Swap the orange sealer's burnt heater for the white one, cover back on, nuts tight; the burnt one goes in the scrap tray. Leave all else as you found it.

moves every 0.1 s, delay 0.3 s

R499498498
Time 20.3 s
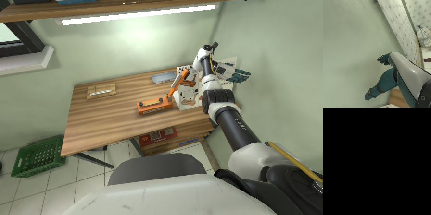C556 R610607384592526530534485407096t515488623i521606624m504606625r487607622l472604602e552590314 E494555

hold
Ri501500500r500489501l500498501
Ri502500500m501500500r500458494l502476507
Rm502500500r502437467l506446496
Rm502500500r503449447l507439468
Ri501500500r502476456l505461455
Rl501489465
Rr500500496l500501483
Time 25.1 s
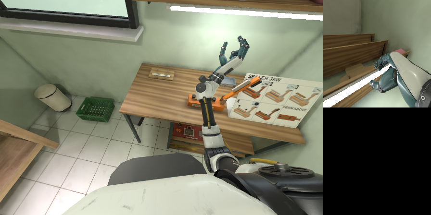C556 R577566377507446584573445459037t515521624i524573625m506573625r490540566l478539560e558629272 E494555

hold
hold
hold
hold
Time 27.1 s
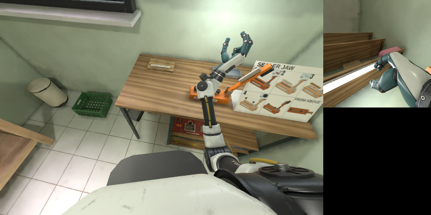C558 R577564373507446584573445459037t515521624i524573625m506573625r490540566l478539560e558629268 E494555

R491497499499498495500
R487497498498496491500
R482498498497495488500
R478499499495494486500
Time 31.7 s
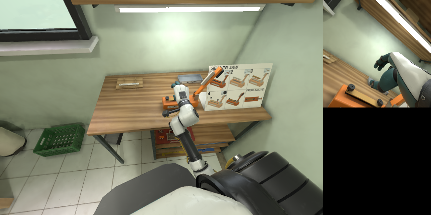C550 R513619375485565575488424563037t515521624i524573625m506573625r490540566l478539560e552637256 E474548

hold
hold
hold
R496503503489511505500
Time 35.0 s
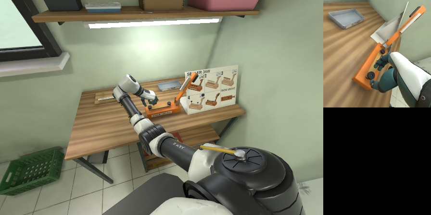C547 R483638384500600499593500537037t515521624i524573625m506573625r490540566l478539560e494609305 E466545

R501510499500513500500
R500509499500505500500
hold
R499501498
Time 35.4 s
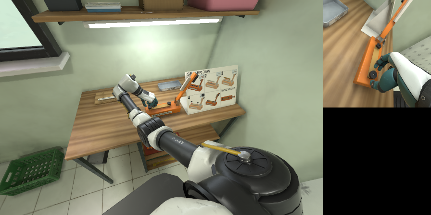C547 R483642384500600500600500508037t515521624i524573625m506573625r490540566l478539560e492602310 E466545

hold
hold
hold
hold
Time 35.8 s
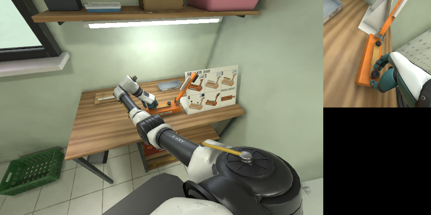C547 R483645385500600500600500503037t515521624i524573625m506573625r490540566l478539560e492600311 E466545

R501497498
hold
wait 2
R500498499500499500500t500505500i500495500m500495500
hold
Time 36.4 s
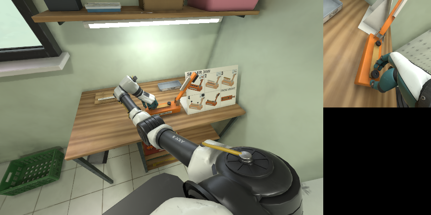C547 R483645384500600500600500503037t515521624i524573625m506573625r490540566l478539560e492601311 E466545

R500498498500498500500t500505500i500495500m500495500
Rt500504500i500495500m500495500
R500498498501498500500t500504500i500495500m500495500
R500497499501496500500
R500498499500485500500t500503499i500499499m500499499r500500499l501500499
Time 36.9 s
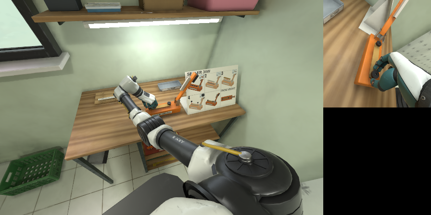C547 R483645384500600499600500506026t515526624i524568625m506568625r490540566l478539560e493601311 E466545

R499498499500472500500t501512497i499496499m500496498r500500497l501500497
R499498498500458500500t501519494i499492497m500492496
R500498498500448500500t501516495m500493497r500500497l501500497
R500498499501442500500t500512496i499493498m500494497r500500497l501500497
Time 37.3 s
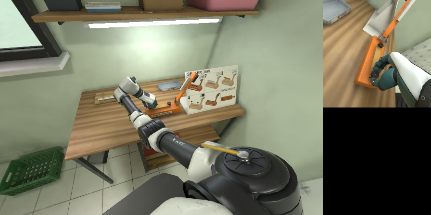C547 R483645384500600499598500519021t516528624i524565625m506564625r490540566l479539559e493604309 E466545

R500498499501438500500t500514496i499493498m500493497
R500498499501437500500t500516495i498492498m500492497r500500497l500500498
R500498499500436500500t501517495r500500497l500500498
R500498499500438500500t501519494i499490497m500490497l500500498
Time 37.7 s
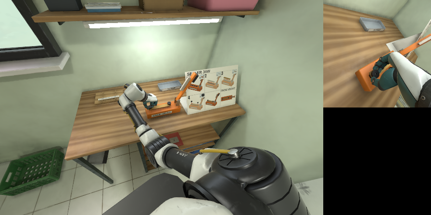C547 R483645384500600499560501580019t516530624i524564625m506564624r490540562l479539555e500619297 E466545

R500498499500440500500r500501497l500501498
R500498499500442501500
R499498499500443501500
R499498498500441501500r500501499l500501499
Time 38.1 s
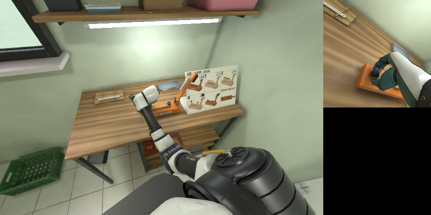C547 R483645385501600500477500597019t516530624i524564625m506563625r490540559l479539553e515627294 E466545

R499498498499440500500
R500498498499441500500
R500498499499441501500r499502499l500501499
R500498499499444501500
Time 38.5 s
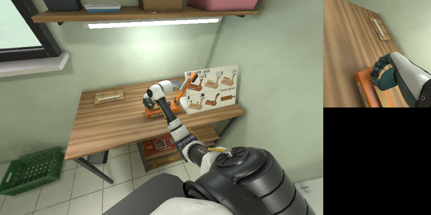C547 R482645384501600501413500550018t516530624i524563625m506563625r490541557l478541552e532624304 E466545

R500497498499451501500
R500498498500459500500
R500498498500462500500
R500498498500473500500
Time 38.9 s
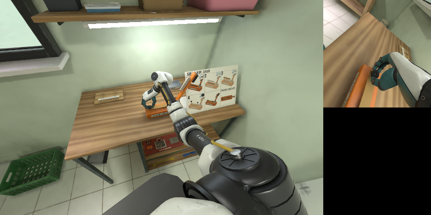C547 R483645384500600500404500472018t516529624i524563625m506563625r490543556l478542551e529611318 E466545

Rt501518495i498492498m500492497
R500498498
hold
Rt501515495i499493498m499493497
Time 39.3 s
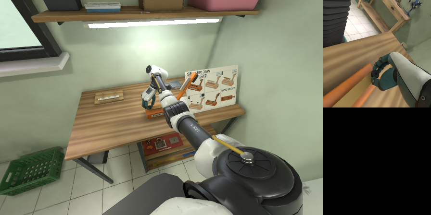C547 R483645384499600500426499433018t516529624i524563625m506563625r490543556l478542551e518596327 E466545

Rt500507498i499497499m500497499
R500498498500501500500t500499500i500501500m500501500
R500498498501512500500t500498500i500503500m501503500
R500498498501526499500t500496500i500505500m500505500
R501498498500538500500t500495500i500506500m500506500r500499502l500499501
R500498498500545501500t500496500i500504500r500498506l501498505
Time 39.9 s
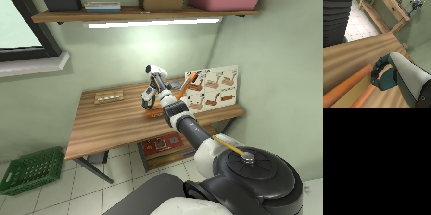C547 R483644384500600500424500435021t515527624i524564625m506564625r490543556l478542551e517596327 E466545

R500499498500550501500t500498500r500500505l500498504
R499499498500555500500r500499503l501498504
R499498498500559500500r500500502l501499504
R498498498500559500500r500500502l501500504
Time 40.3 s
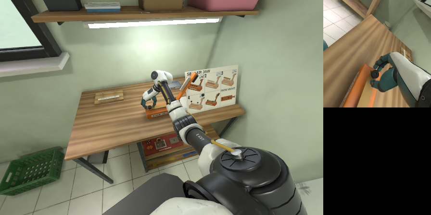C547 R483645384500600500401500484032t515523624i524570625m506570625r490541560l478540554e528610319 E466545

R499498499500559500500r500501503
R499499499500558500500r500500502l500500502
R500500499501557499500r500500502
R499499499500559499500r500499501
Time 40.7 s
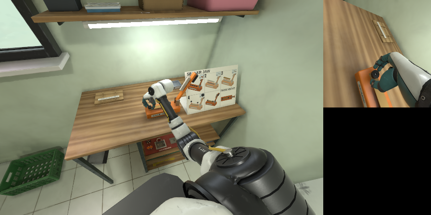C547 R483644384500600499420500560032t515523624i524570625m506570625r490541563l479539558e533623305 E466545

R499499499500561499500r500499501
R499499498500563499500r500499501
R499499498500563498500
R499498499499563498500
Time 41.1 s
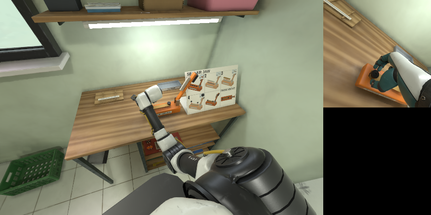C547 R483644385499600499490500600032t515523624i524570625m506570625r490541565l478539560e518628294 E466545

R499498499499562498500
R499498499499558498500
R499497498500554499500
R500496498500548499500
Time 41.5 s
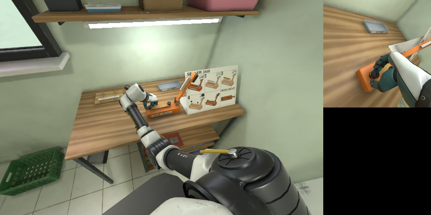C547 R483645385499600500570501571032t515523624i524570625m506570625r490540566l478539560e502620296 E466545

R501497498500530499500
R501497498
hold
hold
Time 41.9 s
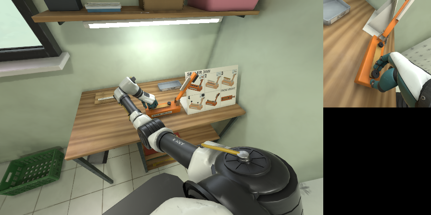C547 R483645384500600500600500507032t515523624i524570625m506570625r490540566l478539560e493604309 E466545

Rt500505500i500496500m500495500
R500498499500498500500
Ri500496500m500495500
R500498499500498500500t500504500i500496500m500497500
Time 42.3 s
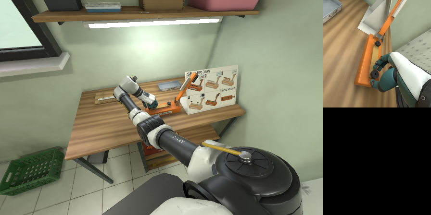C547 R483645384500600500600500504032t515523624i524570625m506570625r490540566l478539560e492601311 E466545

Rt500502500i499500500m500499500
R500498498500496500500t500508498i499498499m500497498r500500499l501500498
R500498498500485500500t501515495i499494498m500493497r500500497l501500497
R500498499500472501500t502520493i499491497m499491496
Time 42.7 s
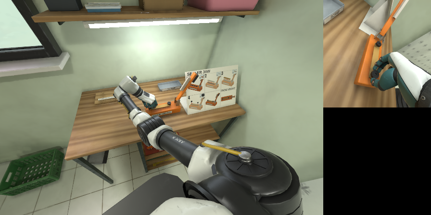C547 R483644384500600500600500506022t515527624i524565625m506565625r490540566l478539560e493601311 E466545

R500498499500458501500t501518494r500500497l501500497
R500498499501448500500t501518495i499491498m500491497r500500497
R500498499501442500500t501518494m500491497l501500498
R500498499501439500500r500500497l500500498
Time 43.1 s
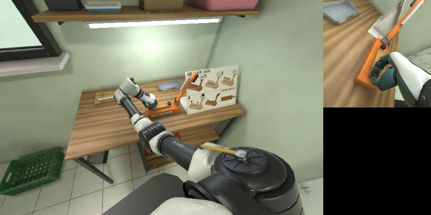C547 R483645384499600499595501532019t516530623i523564624m506563624r490540563l479539557e494607306 E466545

R500498499500437500500l500500498
R500498499501437500500
R500498499501439500500t500518494r500501498l500501498
R500498499500441500500
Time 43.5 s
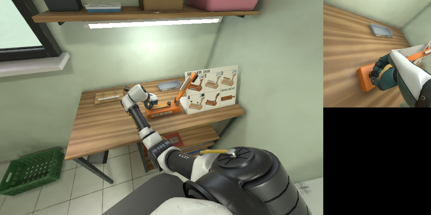C547 R483645385500600499541501591018t516530624i524564625m506563625r490540560l479539554e503622295 E466545

R499498499500442500500
R499498499500443500500m500492497r500501499l500501499
R499498498499442501500
R499498498498440501500
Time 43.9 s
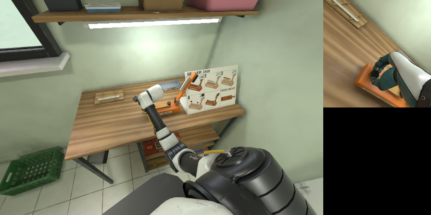C547 R483644385501600500458500591018t516530624i524564625m506563625r490541558l479540552e520628295 E466545

R500498498499440501500r499501499l500501499
R500498498499441501500
R500498498499444500500
R499498498500451500500
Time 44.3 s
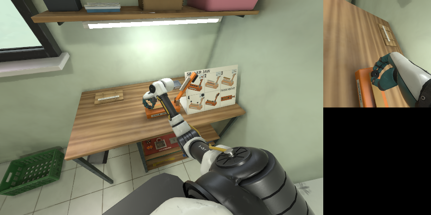C547 R482644384501600500405501530018t515530624i524563625m506563625r490541557l478541551e533621307 E466545

R499498498500459500500
R500498498500463500500
R500498498500473500500
R500498498500487500500
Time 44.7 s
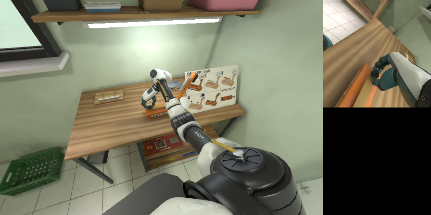C547 R483644384500600500409500459018t515530624i524563625m506563625r490542556l478542551e526607321 E466545

hold
hold
Rt500517495m500493497r500501500
R500498498501504499500t500508498i499496499m500497499
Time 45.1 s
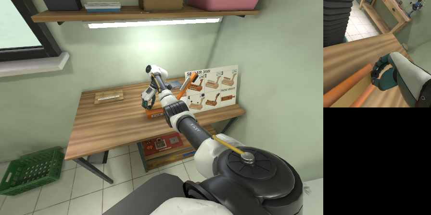C547 R483644384499600500426499433018t515530624i524563625m506563625r490542556l478542551e517595327 E466545

R500498498501516499500t500499500i500501500m500501500r500499500
R500498498500530500500t500498500i500503500m500503500r500499500
R500498498500542500500t500496500i500505500m500504500
R500498498500547500500t501496500m500504500
R500499498500552500500
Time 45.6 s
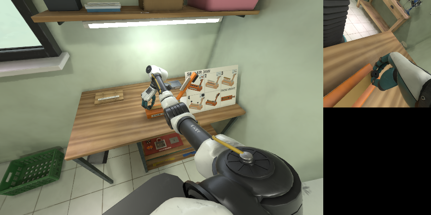C547 R483644384500600500420500439020t515528624i524564625m506563625r490543556l478542551e519599325 E466545

R500499498500556500500i500502500m500503500r500500503l501498502
R499499498500558501500t500499500r500499504l501498505
R498498498501559501500r500499508
R499498499501558500500
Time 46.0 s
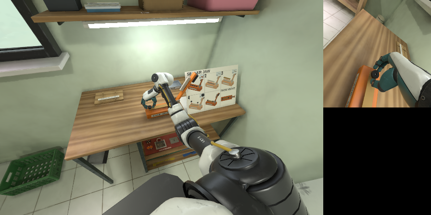C547 R483644384501600500400501499029t515524624i524569625m506568625r490542556l478542551e532615315 E466545

R499499499500558499500l500500503
R499499499500557499500r500500502l500500503
R499500499500560499500
R500499499500562499500i500501500r500500501l500500502
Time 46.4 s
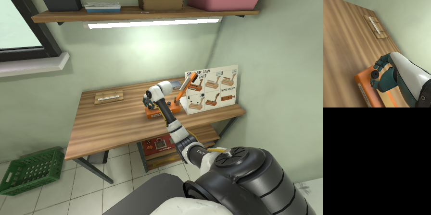C547 R483644384500600500431500573031t515523624i524570625m506570625r490540563l479540555e530626301 E466545

R499499499499564499500
R499498499499563498500
R499498499499562498500
R499498498500561498500
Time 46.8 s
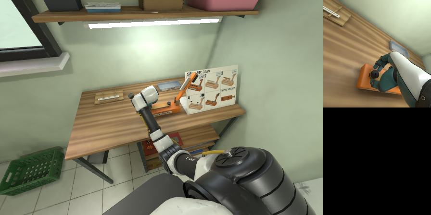C547 R483644385499600500507500600032t515523624i524570625m506570625r490540565l478540558e512627293 E466545

R499498498500557498500
R499497498499553499500
R500497498499543499500
R501496498500523499500
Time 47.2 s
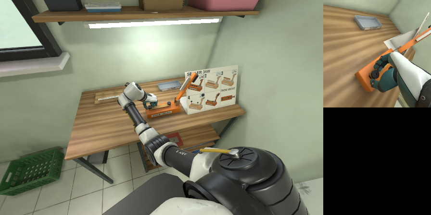C547 R483645385499600500581501558032t515523624i524571625m506570625r490541566l478539559e498616300 E466545

R501497498500507500500
hold
hold
Rt500504500i500496500m500496500
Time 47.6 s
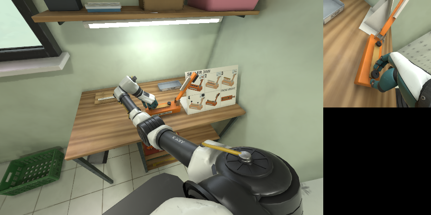C547 R483645384501600500600499504032t515523624i524571625m506570625r490541566l478539559e493601311 E466545

R499499499500499500500
R499498499500498500500i500496500m500496500
Rt499503500i500496500m500496500
R500498499501498500500t499503500i500496500
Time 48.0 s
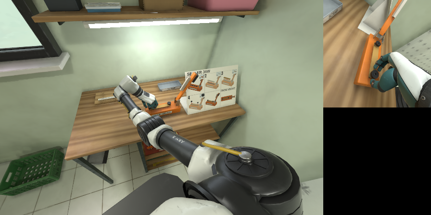C547 R483644384500600500600500504031t516524624i524570625m506569625r490541566l478539559e492601311 E466545

R500498498500496500500t500501500i500499500m500501500
R500498498500485500500t501506498i499498499m500498499r500500499
R500498499500472500500t501514496i499495498m500494497r500500497l501500498
R500499498500458500500t501517495i499492498m500492497
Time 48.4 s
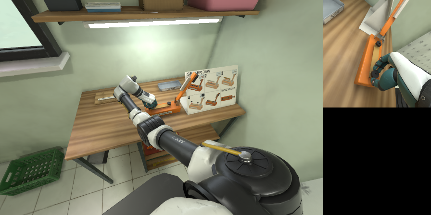C547 R483644384500600500600500506022t515527624i524565625m506564625r490541566l478539559e493601311 E466545

R500498498501448500500t501517495i499492498m500492497r500500497l501501497
R500498499501443500500t501518494i499491497m500491497r500500497
R500499499500439500500l501500498
R500499499500436500500r500500497l500500498
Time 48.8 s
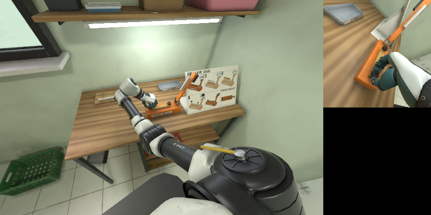C547 R483644384500600499591501541019t516530623i523564625m506564624r490541564l479540558e496611303 E466545

R500498499501436500500l500500498
R500498499501439500500
R500498499500441500500t500518494r500501497l500501498
R500498499500442500500
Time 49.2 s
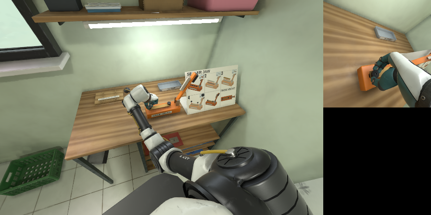C547 R483644385500600499530501595018t516530624i524564624m506563624r490540561l479540555e507624293 E466545

R499498499500441501500
R499498499499442501500i499492498r500501499l500501498
R499498499499441501500
R499499499499441500500
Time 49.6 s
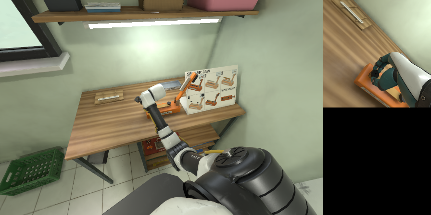C547 R483644385501600500449500586018t516530624i524564624m506563624r490541557l478541552e525627297 E466545

R500498498499441500500r500501499
R500498498499443501500
R499498498499451501500
R499498498499458500500
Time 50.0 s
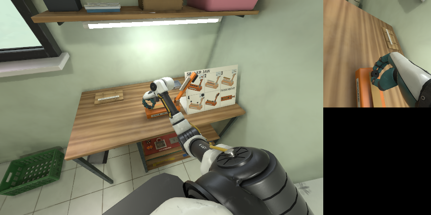C547 R482644385501600501402501521018t516530624i524564625m506563624r490542557l478542551e533619311 E466545

R499498498500462500500
R500498498500473500500
R500498497500487499500
R500498497500497499500
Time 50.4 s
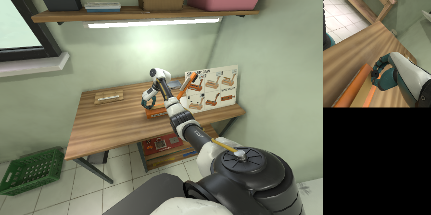C547 R483644384500600500412500453018t515530624i524563625m506563624r490543556l478542551e523604323 E466545

hold
Rt500517495i498493498m500493497
Rt500508498i499497499m500497499
R499498498500502499500t500499500i500501500m500501500
